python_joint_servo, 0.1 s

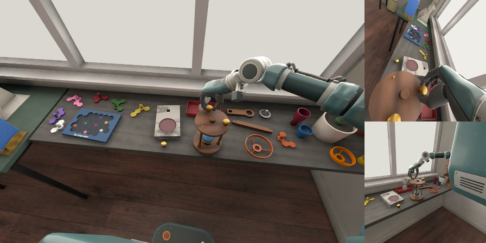R joints 88 39 -97 92 105 -48 -28, 560 -22 199, 0 1 -100, 28 96 1, 18, tips 15 29 124, 24 62 126, 6 63 125, -10 40 61, -21 40 55. Torso joints 709. Base. Camera 126 10 663, 59 11 -80, 18 -98 0
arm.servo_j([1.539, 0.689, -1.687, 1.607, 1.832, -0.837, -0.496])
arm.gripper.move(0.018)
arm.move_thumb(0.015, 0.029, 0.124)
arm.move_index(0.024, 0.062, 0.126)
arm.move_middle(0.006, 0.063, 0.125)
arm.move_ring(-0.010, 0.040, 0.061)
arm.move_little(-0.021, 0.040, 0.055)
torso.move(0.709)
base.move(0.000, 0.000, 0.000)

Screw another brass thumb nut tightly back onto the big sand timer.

arm.servo_j([1.631, 0.714, -1.820, 1.770, 1.408, -0.722, 0.225])
arm.gripper.move(0.004)
arm.move_thumb(0.016, 0.038, 0.122)
arm.move_index(0.023, 0.055, 0.123)
arm.move_middle(0.005, 0.056, 0.123)
arm.move_ring(-0.010, 0.040, 0.059)
arm.move_little(-0.021, 0.039, 0.054)
